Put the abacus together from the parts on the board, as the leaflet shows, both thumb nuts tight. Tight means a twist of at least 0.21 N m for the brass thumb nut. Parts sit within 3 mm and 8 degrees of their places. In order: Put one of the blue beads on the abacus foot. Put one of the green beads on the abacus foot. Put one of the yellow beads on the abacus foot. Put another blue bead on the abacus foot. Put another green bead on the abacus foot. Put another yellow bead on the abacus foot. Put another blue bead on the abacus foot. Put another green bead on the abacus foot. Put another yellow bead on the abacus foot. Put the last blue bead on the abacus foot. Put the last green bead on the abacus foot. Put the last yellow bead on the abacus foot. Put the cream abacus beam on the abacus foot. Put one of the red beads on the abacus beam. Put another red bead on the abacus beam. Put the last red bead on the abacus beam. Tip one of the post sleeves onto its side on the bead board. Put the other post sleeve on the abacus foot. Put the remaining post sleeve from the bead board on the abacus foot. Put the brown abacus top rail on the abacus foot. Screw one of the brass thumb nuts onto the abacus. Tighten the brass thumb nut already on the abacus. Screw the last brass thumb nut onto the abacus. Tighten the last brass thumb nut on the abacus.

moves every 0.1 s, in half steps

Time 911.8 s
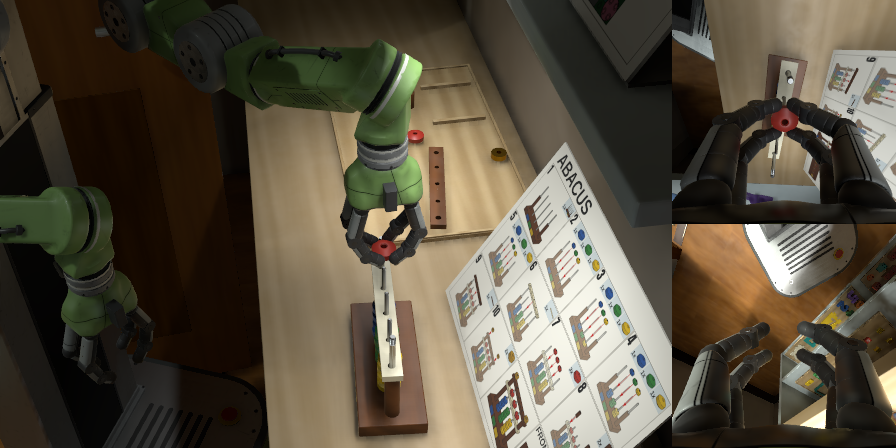C541 R415736450500600500569500572029t518477646i518523647m482523647r482477647e339669462 L507698462500600501598499518004t519510645i518490645m482490644r482511645e454654515

hold
L498502502
L498520502
L498540502
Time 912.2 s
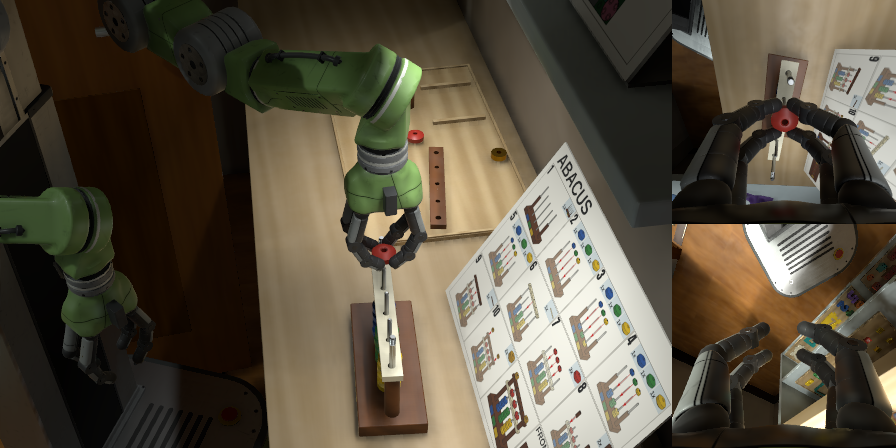C541 R415736450500600500569500572029t518477646i518523647m482523647r482477647e339669462 L507701462500600500598500518004t519510645i518490645m482490644r482511645e454655515

L500548502
L500544502
L500544502
L498544502
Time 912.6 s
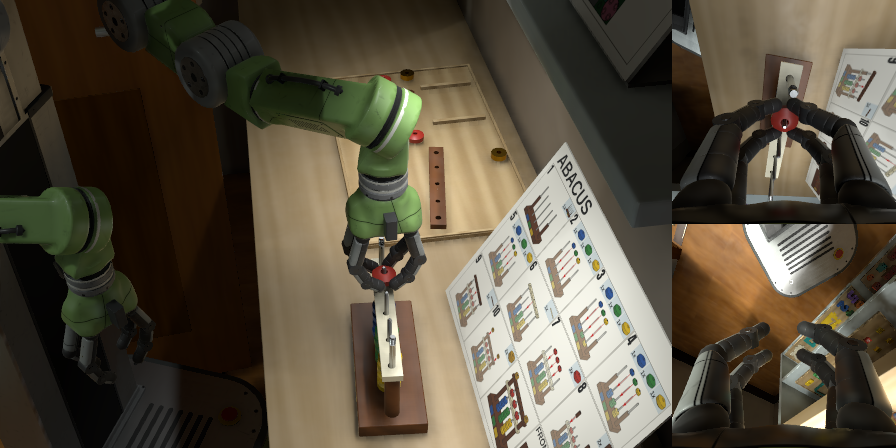C541 R415736450500600500569500572029t518477646i518523647m482523647r482477647e339669462 L507711462500600500598500518004t519510645i518490645m482490644r482511645e453660516

L498528502
hold
hold
hold
Lt499496498i500510496m500509497r500489496
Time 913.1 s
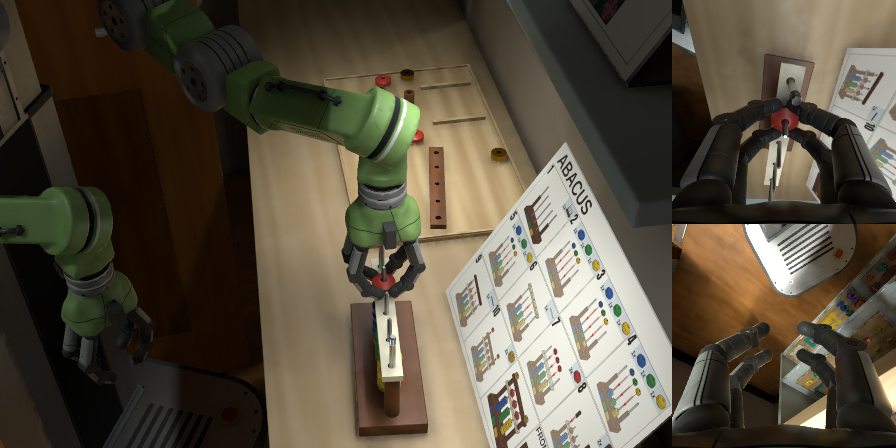C541 R415736450500600500569500572029t518477646i518523647m482523647r482477647e339669462 L507714462500600500598500518004t519510645i518490645m482490644r482511645e453662516

Lt499503500i500500499m500499500r500499499
L500498500t499512502i500489501m500488502r500510501
Lt499514502i500485502m500485502r500514501
Lt499513502i500484502m500484502r500514502
